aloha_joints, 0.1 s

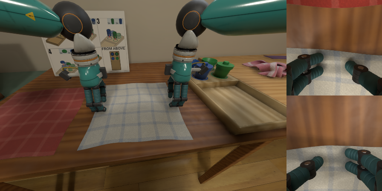R joints 74 42 -69 92 72 -83 -120, 478 -111 21, 0 1 -100, -100 -7 0, 33, tips 0 -26 145, 12 24 147, -12 24 147. L joints 75 50 -74 98 -105 78 70, 458 150 17, -1 -1 -100, 100 8 -1, 33, tips 0 26 145, 12 -25 147, -12 -25 147. Torso joints 461. Base. Head 0 38. Camera 193 0 260, 79 0 -62, 0 -100 0
[1.309, 0.871, -1.292, 1.712, -1.839, 1.359, 1.214, 0.26, 0.000, 0.026, 0.145, 0.012, -0.025, 0.147, -0.012, -0.025, 0.147, 1.294, 0.736, -1.196, 1.602, 1.251, -1.442, -2.098, 0.26, 0.000, -0.026, 0.145, 0.012, 0.024, 0.147, -0.012, 0.024, 0.147, 0.461, 0.000, 0.000, 0.000, -0.001, 0.665]

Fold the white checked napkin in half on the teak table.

[1.299, 0.862, -1.297, 1.697, -1.850, 1.347, 1.208, 0.26, 0.000, 0.026, 0.146, 0.012, -0.025, 0.147, -0.012, -0.025, 0.147, 1.286, 0.729, -1.202, 1.589, 1.242, -1.430, -2.104, 0.26, 0.000, -0.026, 0.146, 0.012, 0.024, 0.147, -0.012, 0.024, 0.147, 0.461, 0.000, 0.000, 0.000, -0.001, 0.665]
